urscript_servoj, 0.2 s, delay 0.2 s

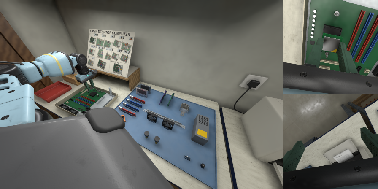R joints 28 117 38 114 -49 108 -140, 331 -374 400, 0 0 -100, 0 100 0, 110. L joints 117 106 -95 80 92 -83 87, 265 740 83, 0 -1 -100, -92 -40 1, 29. Torso joints 379. Base. Head 49 41. Camera 179 63 509, 49 56 -66, 75 -66 0
servoj([0.4839, 2.0373, 0.6617, 1.9847, -0.8553, 1.8788, -2.4436]) # right
rq_move(0) # right
servoj([2.0336, 1.8488, -1.6648, 1.3931, 1.6120, -1.4469, 1.5239]) # left
rq_move(188) # left
set_torso([0.379])
set_base([0.000, 0.000, 0.0000])
set_head([0.8514, 0.7214])

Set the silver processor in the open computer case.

servoj([2.0048, 1.8411, -1.7524, 1.3794, 1.6490, -1.3244, 1.5178]) # left
rq_move(254) # left
set_base([0.000, 0.000, -0.0001])
set_head([0.8496, 0.7214])
